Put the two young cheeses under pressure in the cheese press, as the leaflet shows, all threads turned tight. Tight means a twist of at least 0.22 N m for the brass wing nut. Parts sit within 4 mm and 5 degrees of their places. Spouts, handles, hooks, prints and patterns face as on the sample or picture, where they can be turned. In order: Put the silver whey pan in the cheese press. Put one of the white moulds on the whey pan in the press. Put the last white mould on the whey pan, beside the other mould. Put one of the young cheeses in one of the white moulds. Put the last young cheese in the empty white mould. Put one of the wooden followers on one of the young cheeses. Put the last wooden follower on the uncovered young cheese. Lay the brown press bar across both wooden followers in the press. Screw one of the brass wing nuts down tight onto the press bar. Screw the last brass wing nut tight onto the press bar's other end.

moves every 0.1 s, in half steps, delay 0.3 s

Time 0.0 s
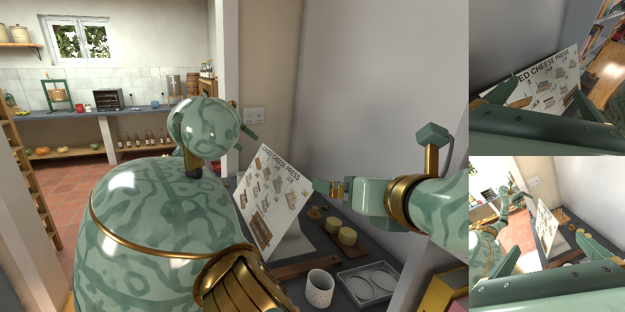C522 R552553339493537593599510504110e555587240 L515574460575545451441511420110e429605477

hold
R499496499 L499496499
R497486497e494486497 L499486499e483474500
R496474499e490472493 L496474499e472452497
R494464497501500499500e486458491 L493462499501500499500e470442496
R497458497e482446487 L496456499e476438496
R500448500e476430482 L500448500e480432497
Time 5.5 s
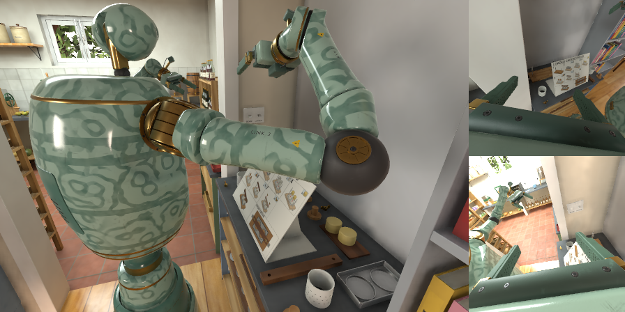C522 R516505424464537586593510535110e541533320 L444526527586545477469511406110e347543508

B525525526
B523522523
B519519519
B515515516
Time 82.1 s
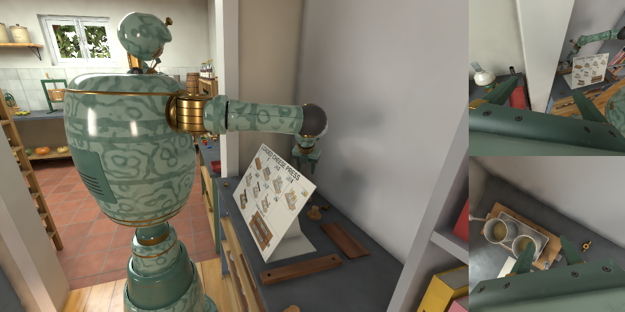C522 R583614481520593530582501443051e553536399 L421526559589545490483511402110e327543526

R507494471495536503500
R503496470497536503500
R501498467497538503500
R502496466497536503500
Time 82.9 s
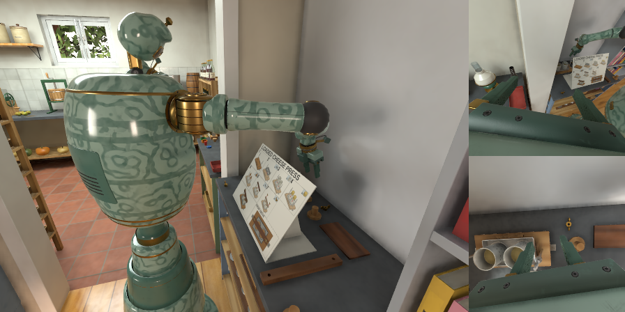C522 R586612469528595512538500408051e553534397 L421526559589545490483511402110e327543526

R496502470499538504500e500490498
R496502472499536504500
R495504476500536502500
R495506476502536502500
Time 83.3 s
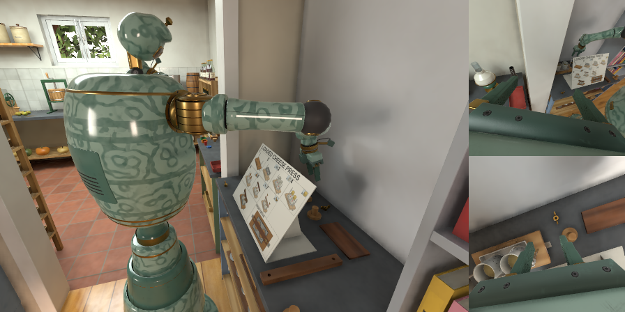C522 R586612461527596503511500401051e553533394 L421526559589545490483511402110e327543526

R495508476501536504500
R495508478501536504500
R496510481501536504500
R496512481501538504500
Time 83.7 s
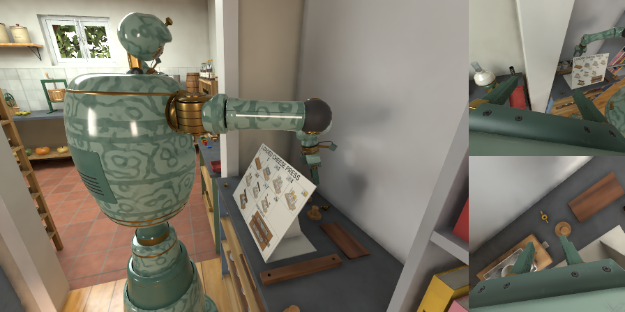C522 R585613456524597496482501402051e553532393 L421526559589545490483511402110e327543526

R496514483502538502500
R496514483502536502500
R495516485501536504500
R497518487502536502500
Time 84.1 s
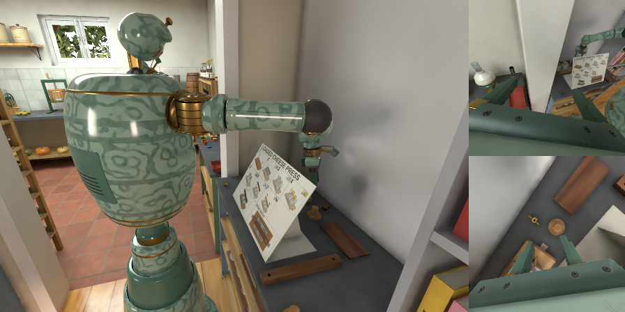C522 R584616451518598491455500411051e553533393 L421526559589545490483511402110e327543526

R496518489503536503500
R496520489503536503500
R496524491504534501500
R498540491502526500500e499510512
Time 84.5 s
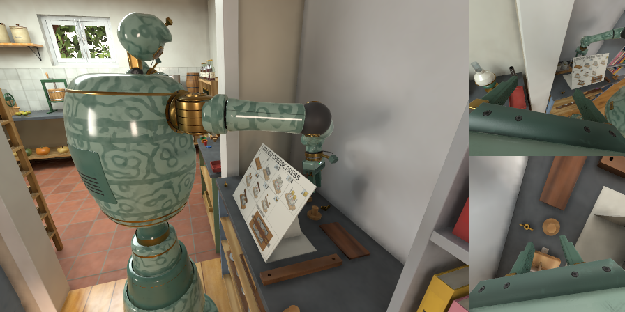C522 R583620448513598488432500427051e553534393 L421526559589545490483511402110e327543526

R498552489502516500500e500516516
R500548492502508500500
R499536494500502500500
R498518498
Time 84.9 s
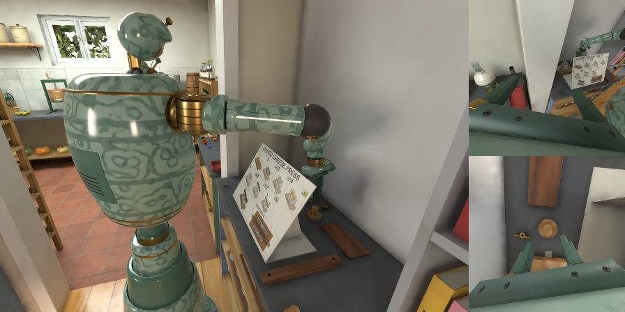C522 R583627446508599488416500446051e553536395 L421526559589545490483511402110e327543526

hold
hold
hold
hold
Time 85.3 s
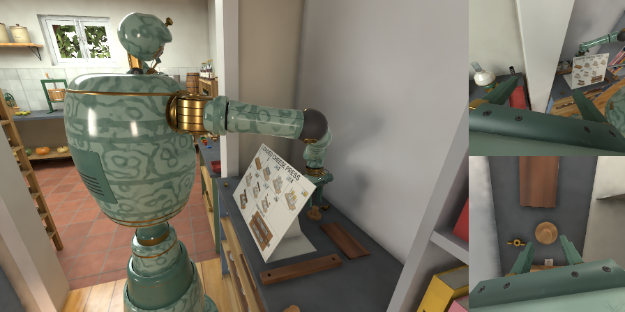C522 R583635445507599488414500450051e552540397 L421526559589545490483511402110e327543526

R504506493
R509514488
R507524489
R503528497500500500494
R500524500
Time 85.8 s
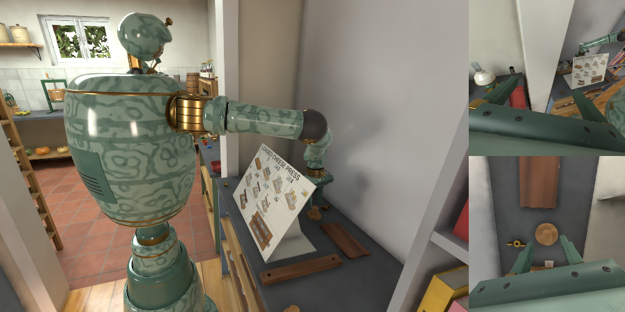C522 R583636444507599488414500449051e552540397 L421526559589545490483511402110e327543526

R500518502500500500494
R498512500
R500504498500500498494
R500500500
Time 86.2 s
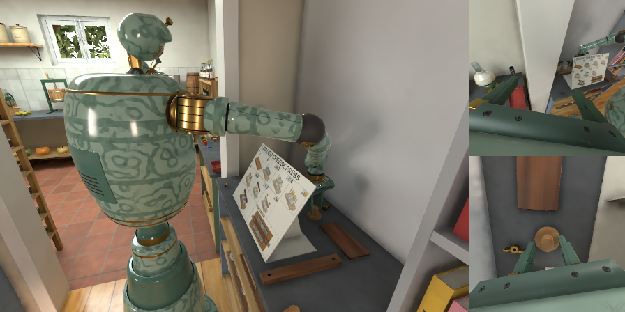C522 R584642443507599488414500449039e552543399 L421526559589545490483511402110e327543526

R500500500500500500494
hold
R500498500500500500494
hold
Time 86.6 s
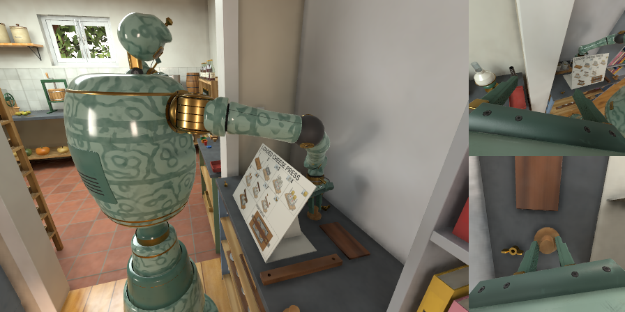C522 R584643443507599488414500449027e552544399 L421526559589545490483511402110e327543526

hold
R500486500
R502470502500500500494
R505452513
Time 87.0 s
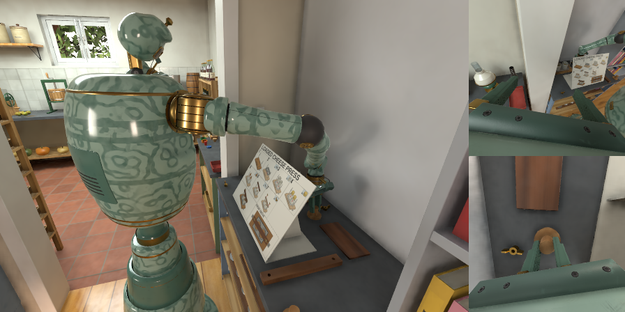C522 R584643443507599488414500449025e552544399 L421526559589545490483511402110e327543526

R511440525
R518428537500492500500
R523422544500484500500e503468523
R526418549500474502500
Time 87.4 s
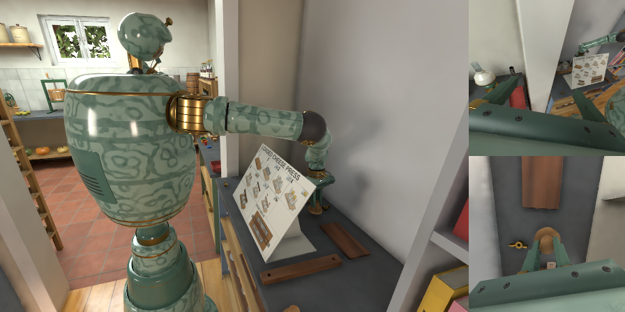C522 R585635445507599488414500449025e552541398 L421526559589545490483511402110e327543526

R523422550500468502500
R516432555500466500500
R509442558500464500500
R500460562500464500500
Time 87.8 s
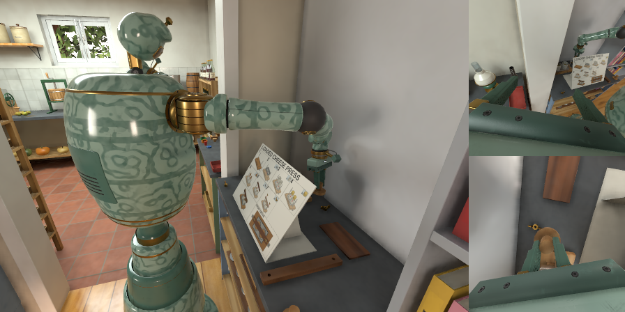C522 R590617455508599489423500437025e553535402 L421526559589545490483511402110e327543526

R490478563500466498500
R477494565500466498500
R465508562500464500500
R450520556500464500500
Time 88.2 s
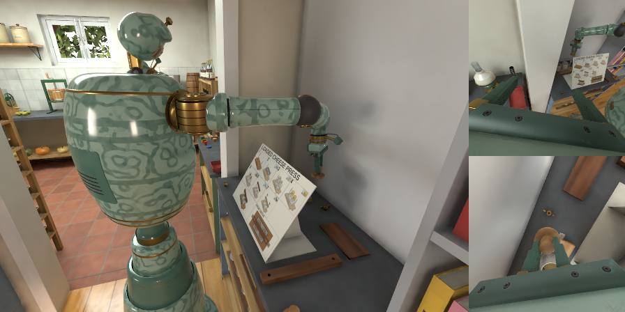C522 R591607469511599492443500418025e552532410 L421526559589545490483511402110e327543526

R439526552500468500500e492504527
R435530543502478500500
R437530533502488500500
R452524522
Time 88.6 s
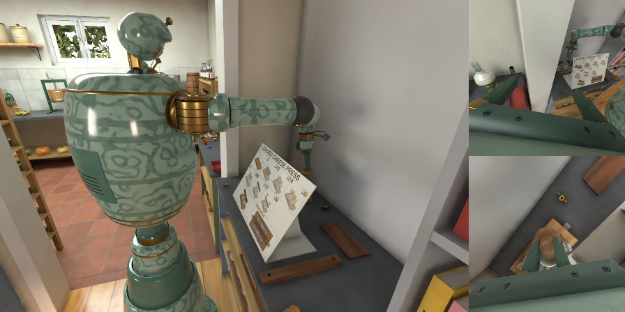C522 R582609482514599495466500406025e550534418 L421526559589545490483511402110e327543526

R470516514
R484508507
hold
hold
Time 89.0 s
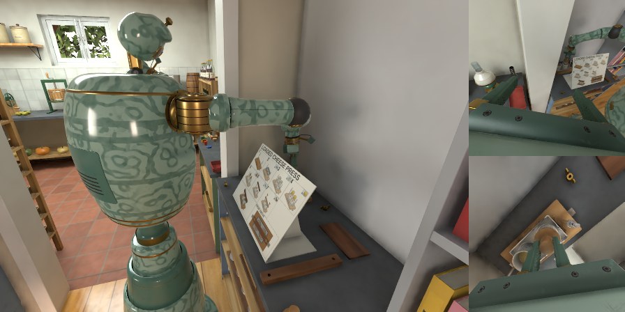C522 R570615488514599497474500403025e549535423 L421526559589545490483511402110e327543526

hold
hold
R498508498500500498500
R497516497501498496500
R497522497
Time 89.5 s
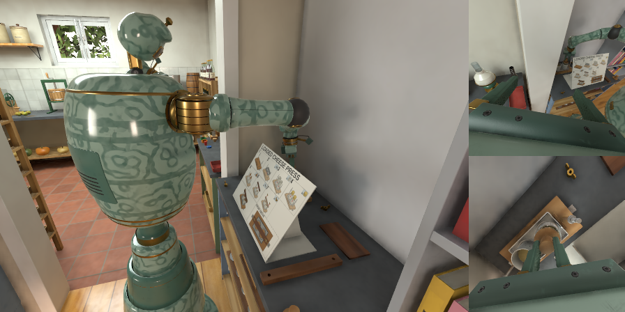C522 R568616489514599497474500403025e548536424 L421526559589545490483511402110e327543526

R498522498
R500522500
R500524500
R500522500
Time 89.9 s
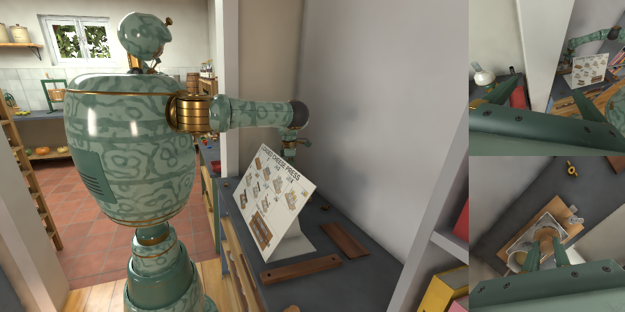C522 R568620489515599497475501403025e548537424 L421526559589545490483511402110e327543526

R500520500
hold
R498502500
hold
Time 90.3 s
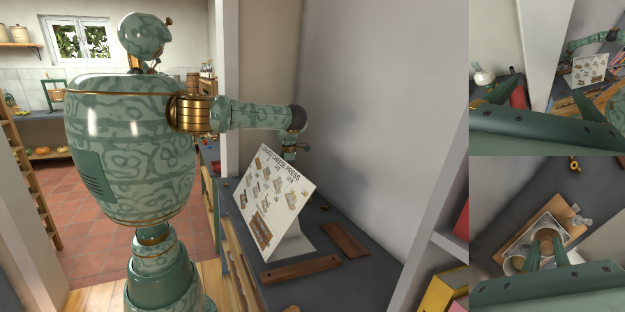C522 R568625489515599497475501403025e547540425 L421526559589545490483511402110e327543526

hold
R500500498500500500510
hold
hold
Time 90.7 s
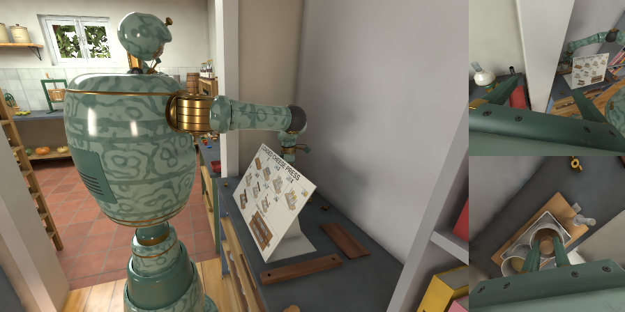C522 R568626489515599497475501403025e547541425 L421526559589545490483511402110e327543526

hold
R500496500
R500486500
R500472500
R500460500e505472495
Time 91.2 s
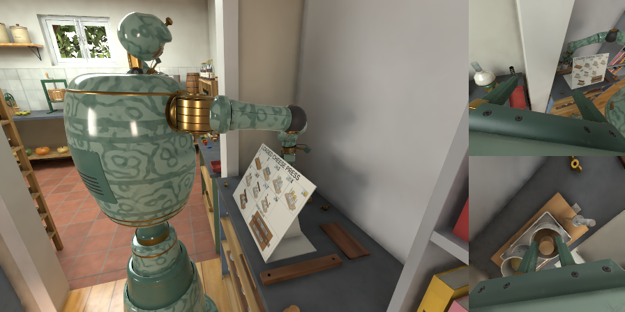C522 R568626489515599497475501403035e547541425 L421526559589545490483511402110e327543526

R498450500
R498434500500502500500
R500420500
R500420500
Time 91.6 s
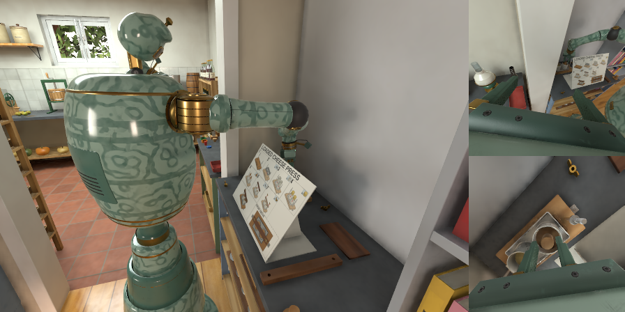C522 R568619489516599497475501403035e548538424 L421526559589545490483511402110e327543526

R500428500
R500448500
R500466500
R500482500
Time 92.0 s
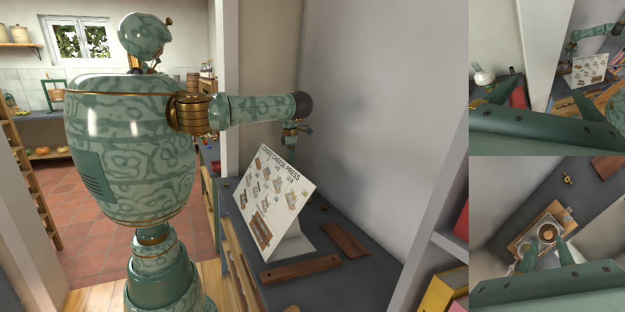C522 R568603489516599498475502403035e549530421 L421526559589545490483511402110e327543526

hold
hold
hold
R498494500 L498494498
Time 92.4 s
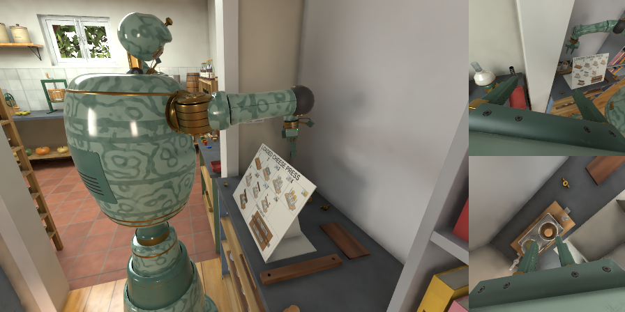C522 R568596489516599497474501403035e550526420 L421526559589545490483511402110e327543526

R498480500e499502494 L498480498e497478497
R498462500e498502489 L498464498e495458495
R501452496e496494491 L498450498e498452498
R501454496e495488493 L498452498e502456498
R500462500e495484497 L500460500e500460498
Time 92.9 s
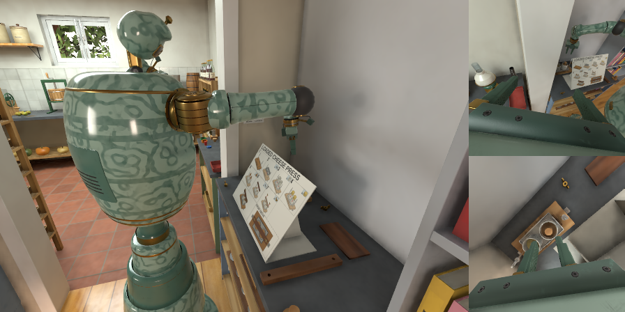C522 R568593489516599497474501403035e550526420 L421523559589545490483511402110e327541526

R500468502e494486499 L500468500e499464496
R498468502e494488499 L500466500e499464496
R498472500e494490499 L500470500e499464496
R500486498e494500501 L500484500e495472495
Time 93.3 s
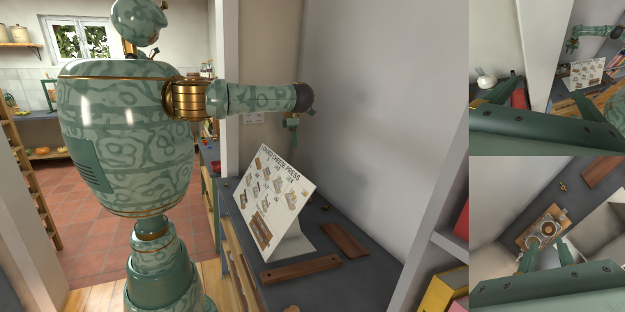C522 R568583489516599497474501403035e549523418 L421513559589545490483511402110e327531526

Re496506501
R500500500500498500500
L500500500
hold
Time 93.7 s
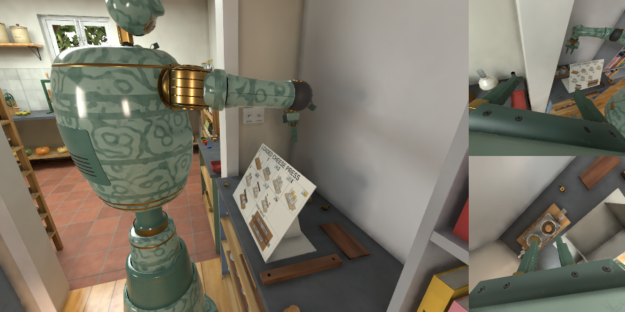C522 R568579489515599497474501403035e547522419 L421508559589545489483511402110e326523525

hold
R498498500e498514502
Re494534501
R500500500e491542502
R500500500e488546506
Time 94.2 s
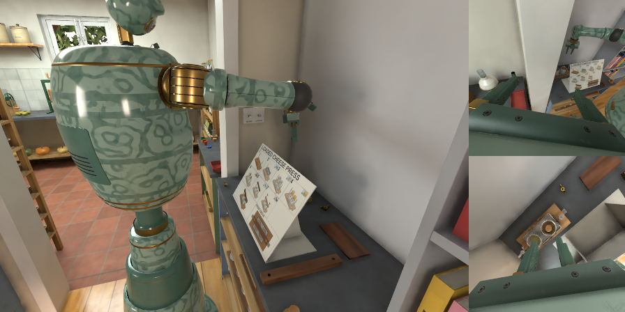C522 R568579489515599497475501403035e547522418 L421508559589545490483511402110e326523525

Re488542508
Re486542509
R498498502e481544512
Re478544515
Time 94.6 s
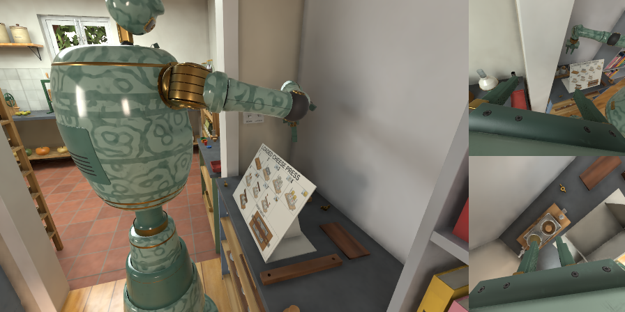C522 R568579489515599498475501403035e545531419 L421508559589545490483511402110e326523525

Re476542517
R500498502e473542518
R500498502500498498500e473538520
Re483522512
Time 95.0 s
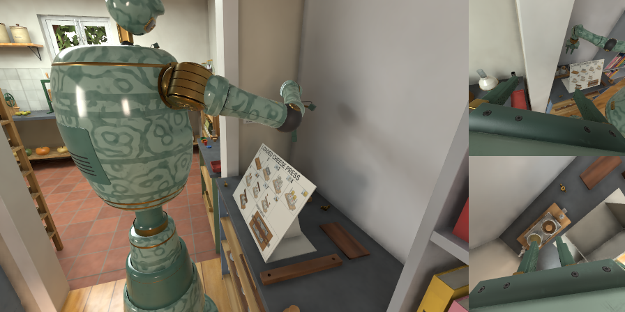C522 R568579489515599497474501403035e541540422 L421508559589545490483511402110e326523525

hold
hold
R500502482500504500515e510498482
R505506462498510500500e522492458
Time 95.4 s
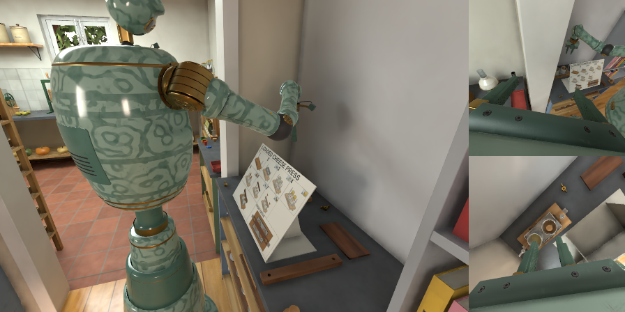C522 R568579489515599498475502403035e536548425 L421508559589545490483511402110e326523525

R510508437498514498500e532488431
R515506417500518498500e532486413
R516504401500522500500
R518502395500522500500
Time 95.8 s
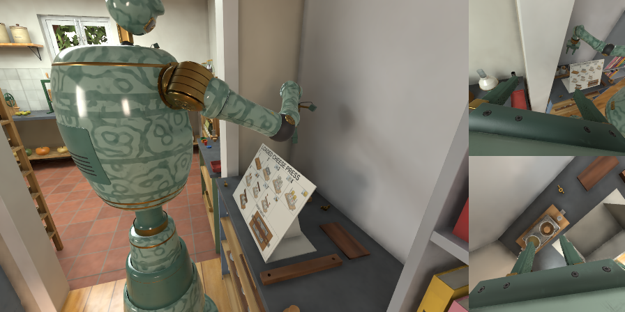C522 R569579485516599496471501404050e539547421 L421508559589545490483511402110e326523525

R518502393500522500500
R520502394500522500500
R518504393500520500500
R517506391500518498500
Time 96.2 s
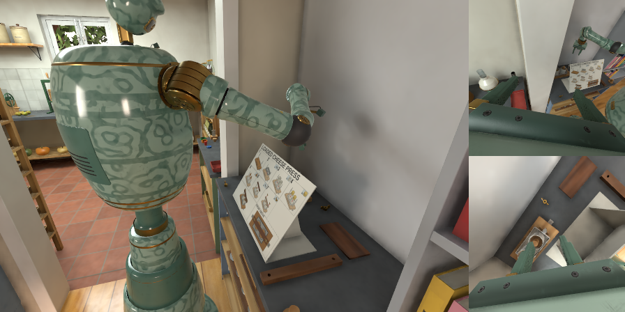C522 R572581465517598494457502410050e544544400 L421508559589545490483511402110e326523525

R514508392500516498500
R512510392500514500500e485436402
R510514394500512500500
R507514397500512500500
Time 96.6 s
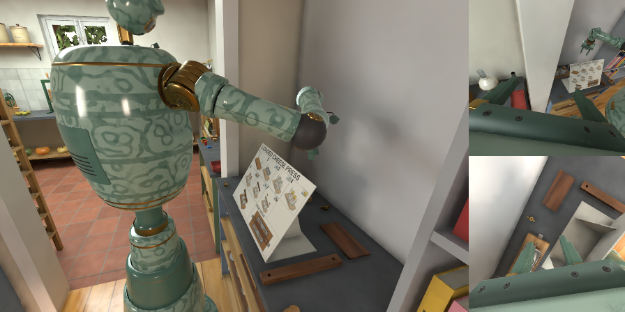C522 R577582441517598492444503417050e545538377 L421508559589545489483511402110e326523525

R505512397500512500500e482322469
R504510394500512500500e474366486
R500508391498514500500e470404487
R494508390496516501500
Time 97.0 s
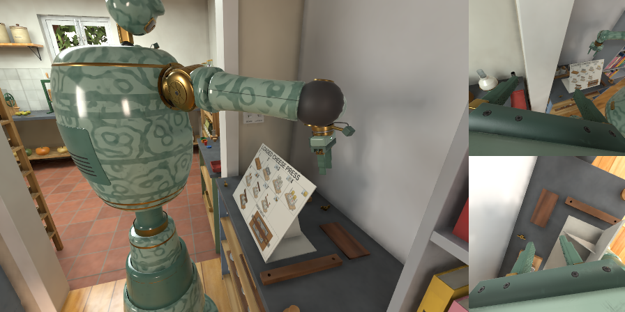C522 R579585418517598491436504423050e542513358 L421508558589545490483511402110e326523525

R483508394493518503500
R470510397491522504500
R456520406489528502500
R445532416489530502500
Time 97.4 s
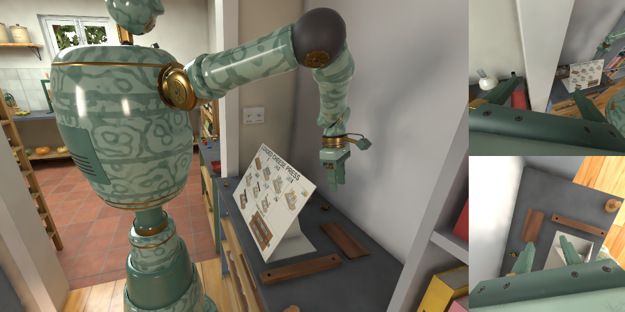C522 R579588394516598488429503429050e536489356 L421508559589545490483511402110e326523525

R439544425491530502500
R437554432494530501500
R436562440497528497500
R437564445497528497500
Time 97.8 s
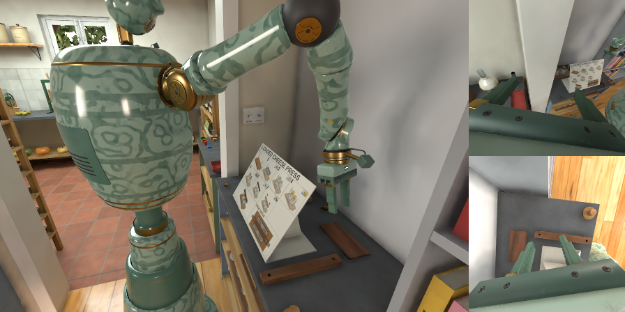C522 R570593373511597478417497445050e532482355 L421508559589545490483511402110e326523525

R438566447498528498500
R440568447498528498500
R442570448499526496500
R444570450499526496500
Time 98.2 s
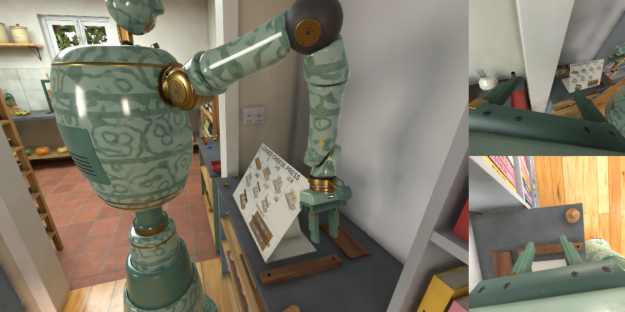C522 R556607359506596473406496465050e534486355 L421508559589545490483511402110e326523525

R449566455499526496500
R456560459497522495500
R470546469498516498500
R484530480498512500500
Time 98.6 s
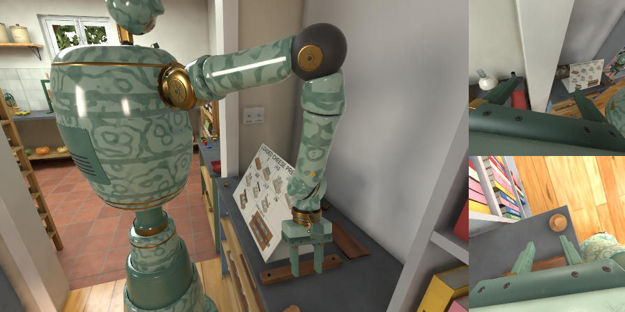C522 R543623348502596472401498486050e536498352 L421508559589545490483511402110e326523525

R492514490
hold
hold
hold
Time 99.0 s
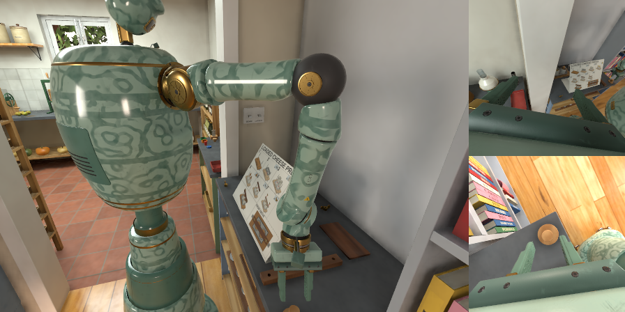C522 R536634341500596471400500500050e537508352 L421508559589545490483511402110e326523525

hold
R500510490
R502522482
R501528486502500498500
R499532494502498498494
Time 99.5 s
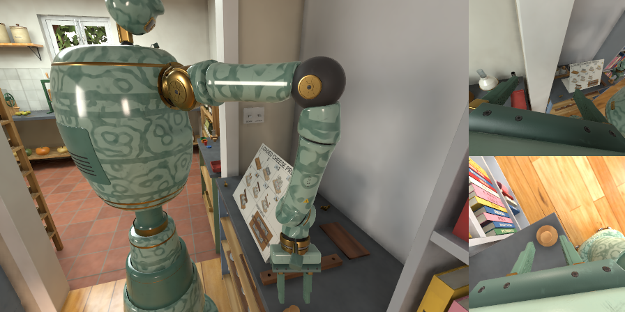C522 R536634341500595470400500500050e537509352 L421508559589545490483511402110e326523525

R500530500
R500524500498500500494
R500514500
R500504500500500500494
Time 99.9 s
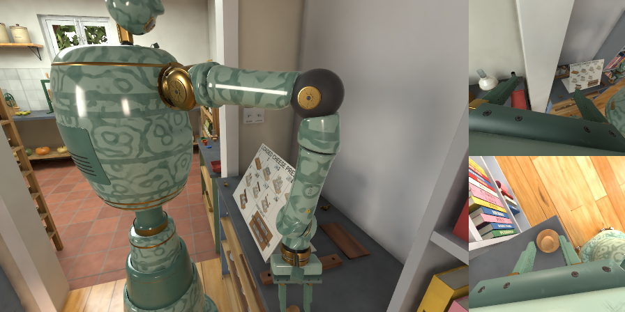C522 R536640338500596471400500500044e538515352 L421508559589545490483511402110e326523525

hold
R500500500500500500494
hold
R500500500500500500494
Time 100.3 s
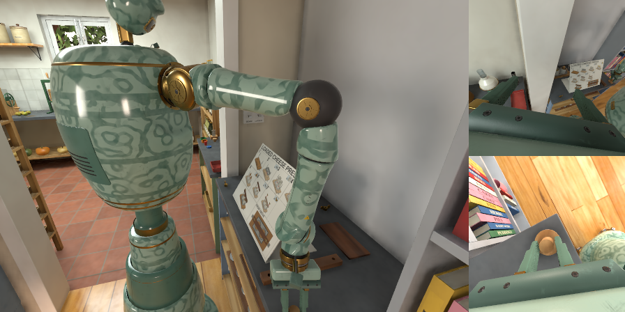C522 R536644338500596471400500500032e538518352 L421508559589545490483511402110e326523525

hold
R500500500500500500494
R500498500
R500484500
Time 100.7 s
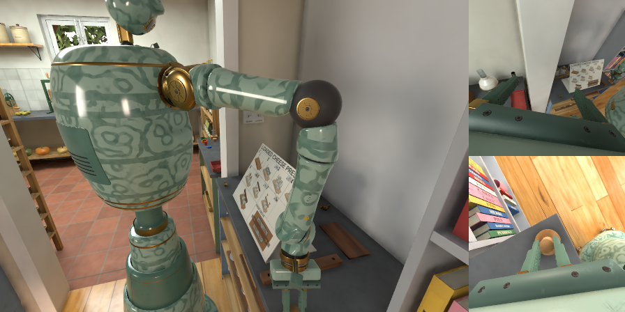C522 R536644338500596471400500500025e538518352 L421508559589545490483511402110e326523525

R497470503
R490470518500494500500
R481474539502488500500
R470478561502482500500
R459482581502478500500
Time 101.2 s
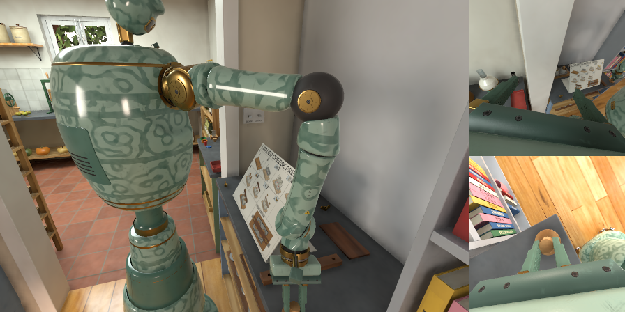C522 R535640339501596471400500499025e538515352 L421508559589545490483511402110e326523525

R454482592502476500500
R454484594502476500500
R454486594502476500500
R453486596502476500500
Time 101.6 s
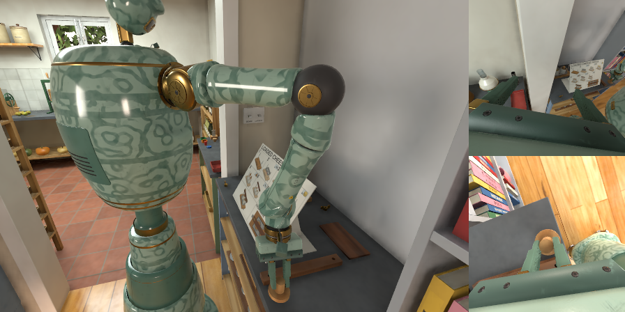C522 R528635354505596472401500484025e538512352 L421508559589545490483511402110e326523525

R453486596500476500500
R455486596500474500500
R458486595502474500500
R457486597502476500500e505572540
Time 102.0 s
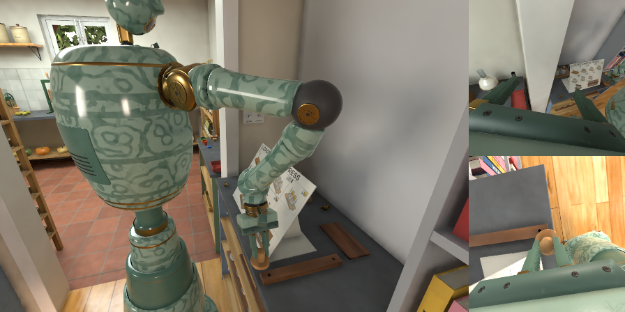C522 R517631375510596475406501466025e539518354 L421508559589545490483511402110e326523525

R457486597502476500500e504578556
R459486597502474500500
R459486597500474500500
R459484599500476500500
